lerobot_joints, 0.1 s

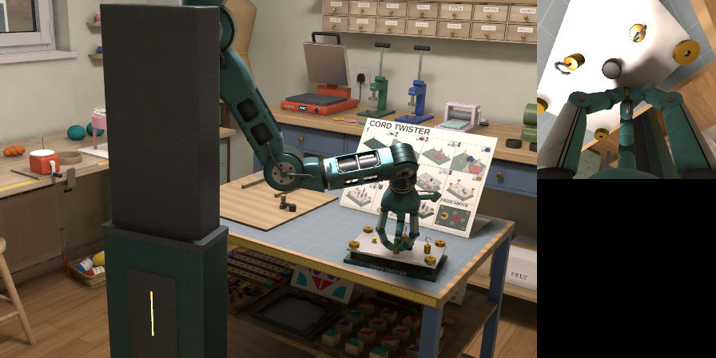R joints 68 23 80 38 -89 111, 311 -389 63, 0 0 -100, -100 -9 0, 8, tips 0 -10 150, 10 6 150, -12 7 151. Torso joints 797. Base. Camera -1104 -644 651, 88 37 -29, 40 -92 2
{"j1.pos": 67.9, "j2.pos": 22.6, "j3.pos": 80.1, "j4.pos": 38.0, "j5.pos": -89.0, "j6.pos": 111.1, "grip.pos": 5, "thumb_x.pos": 0.0, "thumb_y.pos": -10.1, "thumb_z.pos": 150.1, "index_x.pos": 10.2, "index_y.pos": 5.9, "index_z.pos": 150.4, "middle_x.pos": -12.4, "middle_y.pos": 7.2, "middle_z.pos": 151.3, "t1.pos": 796.6, "forward.pos": 0.0, "left.pos": 0.0, "turn_left.pos": 0.0}

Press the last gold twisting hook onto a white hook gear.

{"j1.pos": 67.9, "j2.pos": 22.6, "j3.pos": 80.2, "j4.pos": 37.9, "j5.pos": -89.0, "j6.pos": 111.1, "grip.pos": 2, "thumb_x.pos": 0.0, "thumb_y.pos": -11.2, "thumb_z.pos": 150.2, "index_x.pos": 10.3, "index_y.pos": 5.9, "index_z.pos": 150.4, "middle_x.pos": -12.4, "middle_y.pos": 7.2, "middle_z.pos": 151.4, "t1.pos": 796.8, "forward.pos": 0.0, "left.pos": 0.0, "turn_left.pos": 0.0}
